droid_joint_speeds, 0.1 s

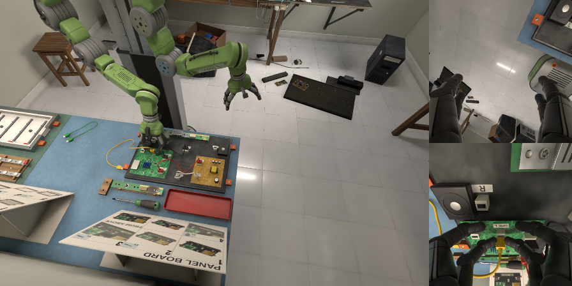R joints -62 -7 43 49 9 -91 1, 361 163 43, 35 -1 -94, -1 100 -1, 44, tips 18 -30 130, 18 30 131, -18 13 144, -18 -13 143. L joints 72 -19 27 111 43 -144 90, 125 524 175, -17 20 -96, 35 -90 -25, 126, tips 18 74 147, 18 -74 147, -18 -74 147, -18 74 147. Torso joints 814. Base. Camera 799 501 825, -55 -8 -83, -16 99 1

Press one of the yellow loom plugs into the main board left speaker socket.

[0.02, 0.05, -0.04, -0.04, -0.01, 0.04, -0.02, 0.65, 0.000, 0.000, 0.000, 0.000, 0.000, 0.000, 0.000, 0.000, 0.000, 0.000, 0.000, 0.000, 0.00, 0.00, 0.00, 0.00, 0.00, 0.00, 0.00, 0.00, 0.000, 0.000, 0.000, 0.000, 0.000, 0.000, 0.000, 0.000, 0.000, 0.000, 0.000, 0.000, 0.000, 0.000, 0.000, 0.00]
